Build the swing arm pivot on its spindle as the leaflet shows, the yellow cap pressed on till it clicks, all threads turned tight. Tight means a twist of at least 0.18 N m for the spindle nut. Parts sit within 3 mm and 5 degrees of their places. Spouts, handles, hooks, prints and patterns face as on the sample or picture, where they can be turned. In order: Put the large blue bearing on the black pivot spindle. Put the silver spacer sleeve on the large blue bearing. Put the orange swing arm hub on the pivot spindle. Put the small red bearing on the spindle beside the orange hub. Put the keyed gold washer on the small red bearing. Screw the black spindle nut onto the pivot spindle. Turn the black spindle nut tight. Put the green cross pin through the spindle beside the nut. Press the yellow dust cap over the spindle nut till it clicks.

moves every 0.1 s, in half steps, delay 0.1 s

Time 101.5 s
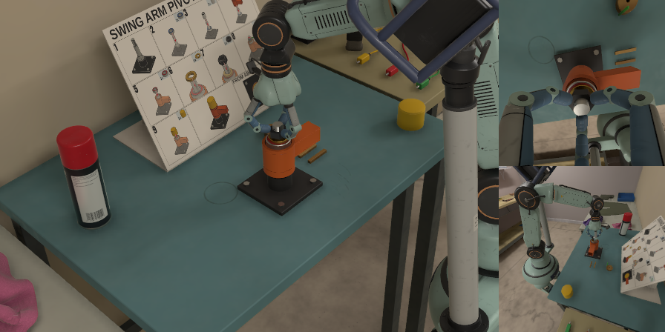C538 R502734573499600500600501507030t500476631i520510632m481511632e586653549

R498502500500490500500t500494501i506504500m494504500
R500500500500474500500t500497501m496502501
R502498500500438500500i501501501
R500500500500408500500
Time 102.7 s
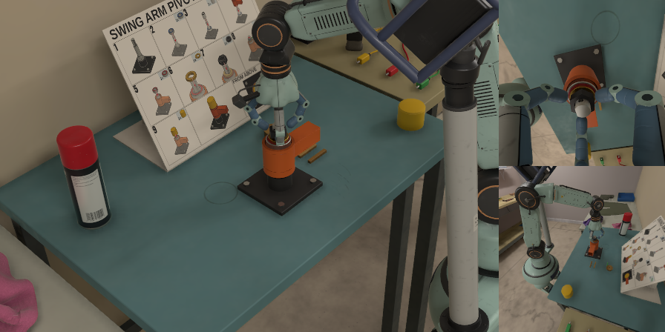C538 R502734573500600500485500599044t500470632i526514633m474515633e585653549

R500500500500394500500
R500500500500394498500
R500500500498394498500
R500500500498396498500
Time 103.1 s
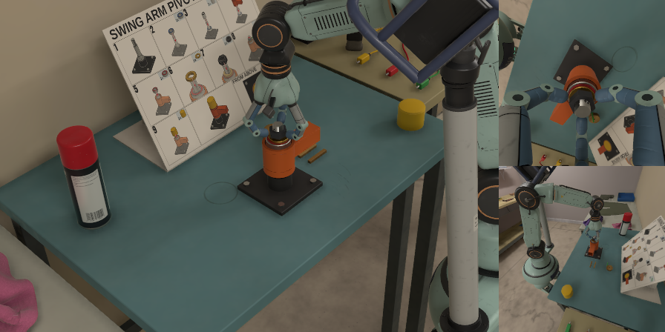C538 R502734573500600500419500559044t500470632i526514633m474515633e585653549

R500500500500394500500
R500500500500394500500
R500500500500394498500
R500500500500396498500
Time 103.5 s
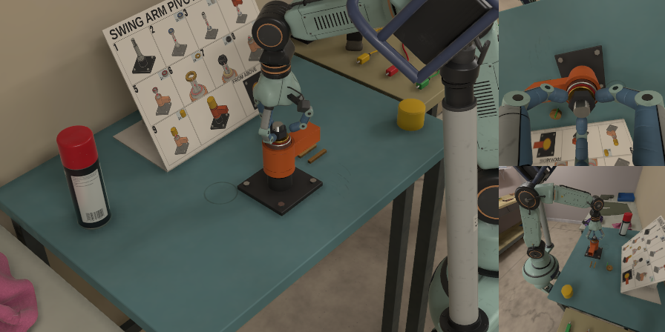C538 R502734573500600500401500483044t500470632i526514633m474515633e585653549

R500500500500396500500
R500500500500396500500
R500500500500396498500
R500500500500394498500
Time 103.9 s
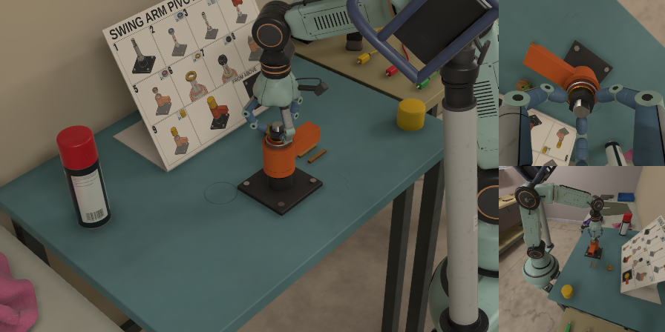C538 R502734573500600500442500418044t500470632i526514633m474515633e585653549

R500500500498394500500
R500500500498396500500t500503500i495498499m505498500
R500500500500394500500
R500500500500412500500t500506500i495498500m505498500
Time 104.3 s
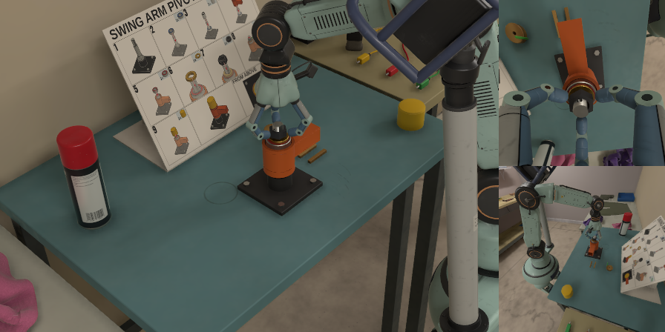C538 R502734573500600500528500404040t500471632i524514633m476514633e585653549

R500500500500452500500i496498500m504497500
Rt500504500i496498500m504497500
Rt500498500i496497500m504497500
Rt500501498i496497497m504498497
